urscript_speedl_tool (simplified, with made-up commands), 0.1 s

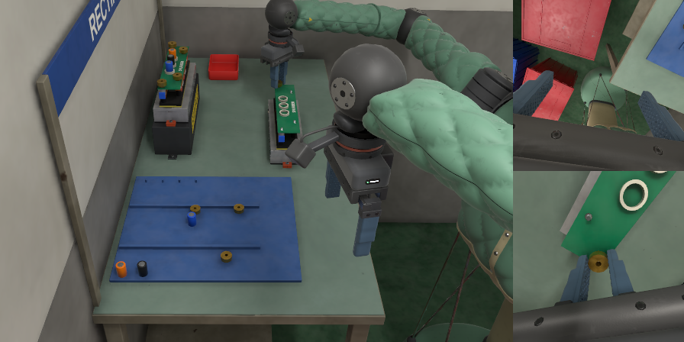R 77 760 1423, 0 100 0, -68 0 -73, 24. L 134 507 561, 0 100 0, -21 0 98, 110. Base. Camera 876, 1 61 79, 100 -2 0

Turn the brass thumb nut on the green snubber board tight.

right: speedl(in_tool([0.000, 0.000, 0.000, 0.00, 0.01, 1.80]), a=5)
right: rq_move(255)
left: speedl(in_tool([0.000, 0.000, 0.000, 0.00, 0.00, 0.00]), a=5)
left: rq_move(0)
set_base([0.000, 0.000, 0.00])
